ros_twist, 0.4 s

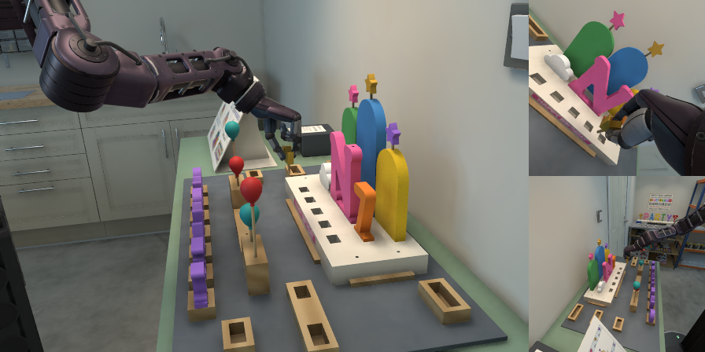R 422 -397 195, 2 -21 -98, 89 -43 11, 2, tips 13 27 104, 14 47 105, 5 38 53, -8 34 48, -18 34 43. Base. Camera -62 -1059 463, 51 79 -36, 83 -56 -6

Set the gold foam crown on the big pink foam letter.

twist: {linear: {x: 0.167, y: -0.099, z: 0.126}, angular: {x: 0.03, y: 0.04, z: 0.00}}
gripper: {position: 0.000}
thumb: {thumb_x: 0.003, thumb_y: 0.001, thumb_z: 0.001}
index: {index_x: 0.000, index_y: 0.000, index_z: 0.000}
middle: {middle_x: 0.000, middle_y: 0.000, middle_z: 0.000}
ring: {ring_x: -0.002, ring_y: 0.004, ring_z: -0.004}
little: {little_x: 0.000, little_y: 0.000, little_z: 0.000}
cmd_vel: {linear: {x: 0.000, y: 0.000}, angular: {z: 0.000}}
